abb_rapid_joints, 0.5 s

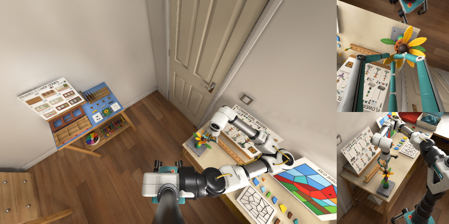R joints 76 77 -62 132 -88 109 -155, 308 -314 307, -1 -14 -99, 88 46 -8, 16, tips 0 -17 199, 8 4 197, -14 8 199. Torso joints 416. Base. Camera 50 -9 1154, 49 1 -87, 2 -100 -1
MoveAbsJ [75.9,77.3,-61.8,131.9,-87.6,109.4,-154.7], vmax, fine, tool0;
g_MoveTo 15.8;
Set_thumb [0.0,-17.2,199.1];
Set_index [7.9,4.2,196.7];
Set_middle [-14.5,8.5,199.5];
Set_torso [416.4];
Set_base [0.0,0.0,0.0];

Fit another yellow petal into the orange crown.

MoveAbsJ [75.2,77.2,-62.1,132.1,-88.1,108.6,-154.5], vmax, fine, tool0;
g_MoveTo 0.6;
Set_thumb [0.0,-10.5,197.7];
Set_index [7.9,4.0,196.8];
Set_middle [-8.5,-0.7,196.4];
Set_base [0.1,-0.1,0.0];
